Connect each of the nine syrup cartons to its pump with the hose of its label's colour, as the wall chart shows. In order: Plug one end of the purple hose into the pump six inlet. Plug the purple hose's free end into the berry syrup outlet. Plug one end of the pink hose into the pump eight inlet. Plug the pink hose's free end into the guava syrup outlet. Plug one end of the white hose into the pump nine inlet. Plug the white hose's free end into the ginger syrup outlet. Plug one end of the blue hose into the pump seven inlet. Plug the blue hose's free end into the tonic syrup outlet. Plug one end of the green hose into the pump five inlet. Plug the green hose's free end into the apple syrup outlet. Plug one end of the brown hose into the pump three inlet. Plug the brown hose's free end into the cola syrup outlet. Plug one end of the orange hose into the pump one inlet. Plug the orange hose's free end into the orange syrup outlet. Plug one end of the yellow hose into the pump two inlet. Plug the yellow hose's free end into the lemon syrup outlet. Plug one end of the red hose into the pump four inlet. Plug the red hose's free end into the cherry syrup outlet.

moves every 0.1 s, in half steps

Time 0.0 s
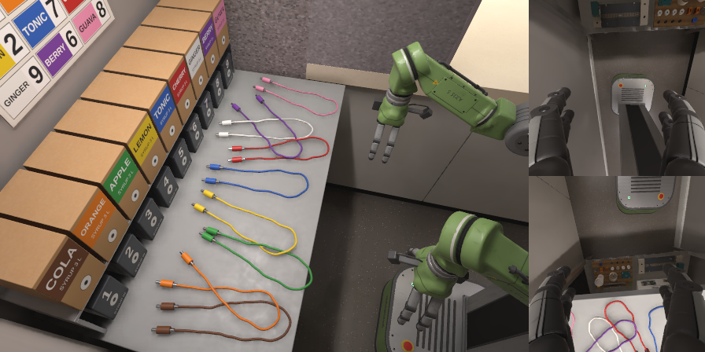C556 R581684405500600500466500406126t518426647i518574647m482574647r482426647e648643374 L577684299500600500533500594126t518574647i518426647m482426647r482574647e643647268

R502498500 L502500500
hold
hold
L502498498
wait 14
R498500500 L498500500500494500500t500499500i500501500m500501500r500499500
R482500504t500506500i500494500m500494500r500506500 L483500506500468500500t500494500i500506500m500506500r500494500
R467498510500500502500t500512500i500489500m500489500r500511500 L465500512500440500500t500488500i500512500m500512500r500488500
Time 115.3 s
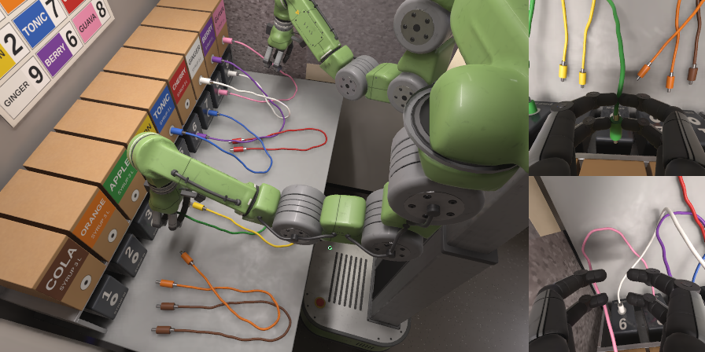C556 R507680488487599507454500411025t518480631i518520631m482520631r482480631e563652432 L441681346491600502477500403000t518509630i518493630m482486630r482513629e516646325

L492422499500508496500
Re498502500 L476448505500506496500e469438508
L467480508e467462508
L474498505e473486507
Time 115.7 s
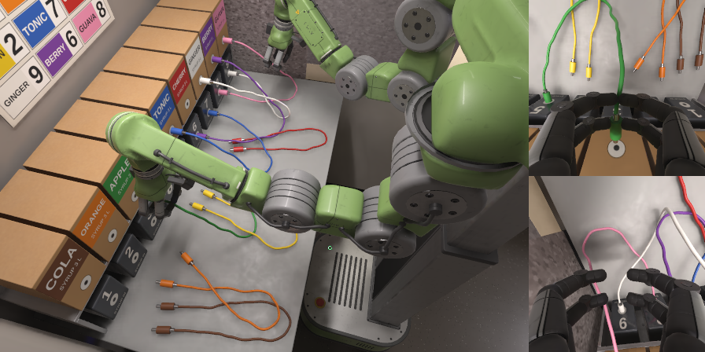C556 R507680488486599507454500411025t518480631i518520631m482520631r482480631e563652433 L438670346493600502473500404000t518509630i518493630m482486630r482513629e510635326

L488500501e484498504
L498496498e494500501
Le496502500
hold
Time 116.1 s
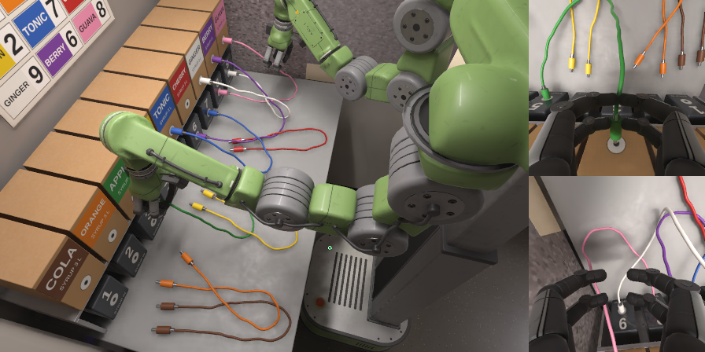C556 R507680488487599507454500411025t518480631i518520631m482520631r482480631e563653433 L435670347494600502473500404000t518509630i518493630m482486630r482513629e509634327

hold
L500500500
hold
L500502498500500496500
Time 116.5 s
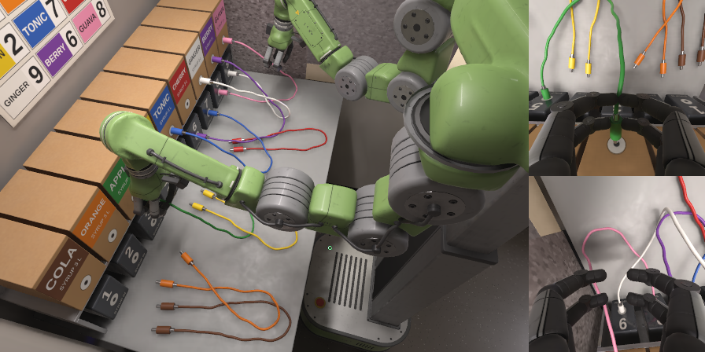C556 R507680488487599507454500411025t518480631i518520631m482520631r482480631e563653433 L434670347494600502473500404000t518509630i518493630m482486630r482513629e508635327

L498502496
L496500497500500498500
L494498499
L492498501
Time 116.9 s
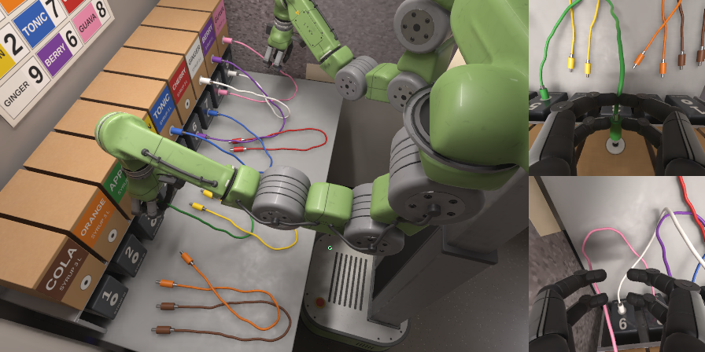C556 R507680488487599507454500411025t518480631i518520631m482520631r482480631e563653433 L433670347496600502473500404000t518509630i518493630m482486630r482513629e506633327

L492500501
L492498501
L490498501
L490498501
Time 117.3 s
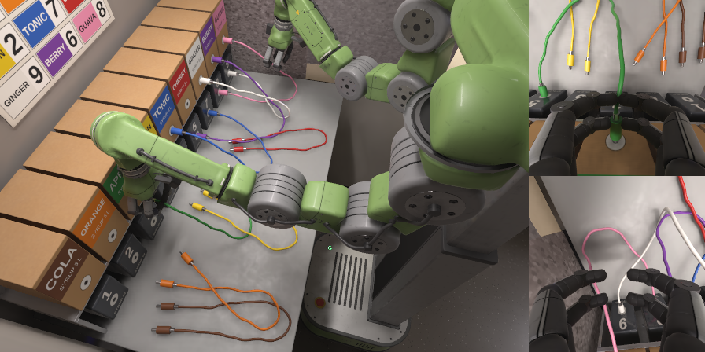C556 R508680488486599507454500411025t518480631i518520631m482520631r482480631e563653433 L431671348496600502473500404000t518509630i518493630m482486630r482513629e504633328

L488498503
L486500504
L484498502
L482496502
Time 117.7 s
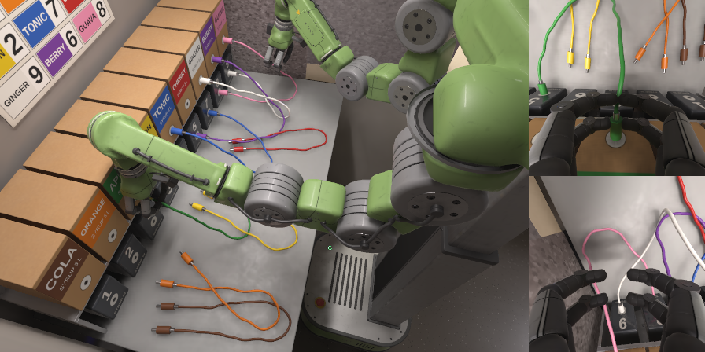C556 R508680488486599507454500411025t518480631i518520631m482520631r482480631e563653433 L430671348496600502474501404000t518509630i518493630m482486630r482513629e502633328

L480496504
hold
L494498501
L502498498
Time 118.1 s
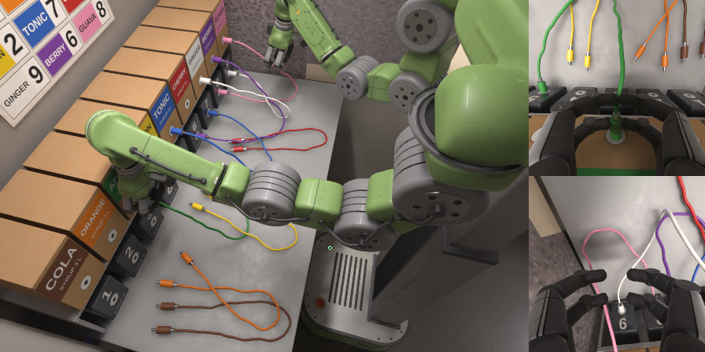C556 R508680488486599507454500411025t518480631i518520631m482520631r482480631e563653433 L428671349495600502474501404000t518508630i518493630m482486630r482513629e501632329

L506498497
hold
hold
hold
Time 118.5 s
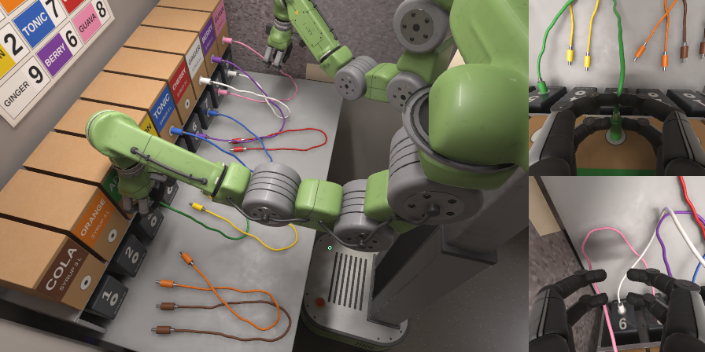C556 R507680488487599507454500411025t518480631i518520631m482520631r482480631e563653433 L428671349495600502473500404000t518508630i518493630m482486630r482513629e502632328

hold
hold
L504498498
L506498497
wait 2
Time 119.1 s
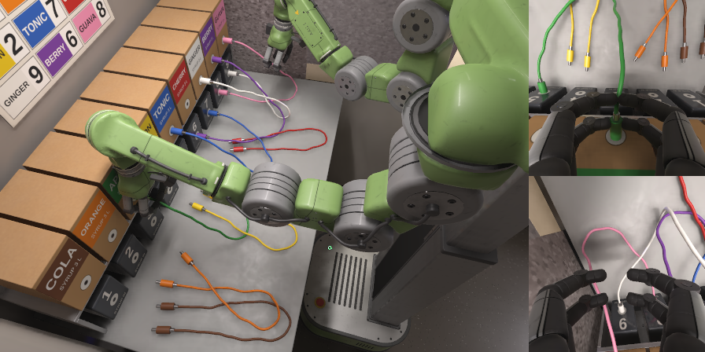C556 R507680488487599507454500411025t518480631i518520631m482520631r482480631e563653433 L429671349496600502473500404000t518509630i518493630m482486630r482513629e503632328

Lt500483487i500525479m500526482r500475482
L508498497t500493493i500513490m500516491r500485491
Lt500506499i500495498m500501499r500500499
L510496497t500511500i500487500m500494501r500507501
L527478491500498500500t500512501i500485501m500493501r500507501
L546462484500496500500t500508501m500493501r500507501
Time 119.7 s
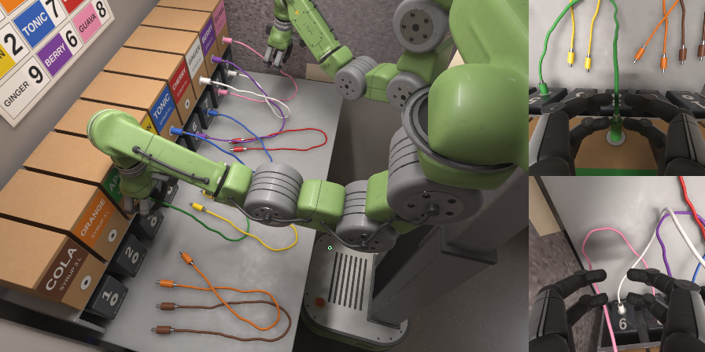C556 R507680488487599507454500411025t518480631i518520631m482520631r482480631e563653433 L430670348496600502474500404013t518516630i518487629m482484630r482516630e505632328

L567470473500494502500t500502501i500495501m500497501r500503501
Re496502502 L584494461500490502500i500499500m500499500e579506474
L571524443500488502500t500499500i500501500m500501500r500499500
L549546427500488502500
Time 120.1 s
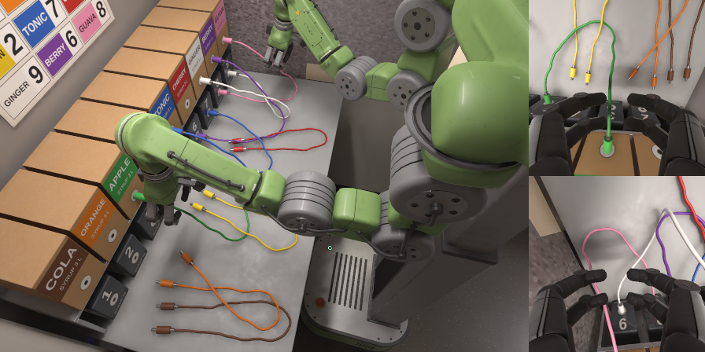C556 R508680488486599507454500411025t518480631i518520631m482520631r482480631e563653433 L446667340492600502480500402025t518520631i518479631m482479631r482521631e520634322

L530564420500488500500
L518568419500488500500
L512570420500488502500e527544474
L510570420498488502500e529536476
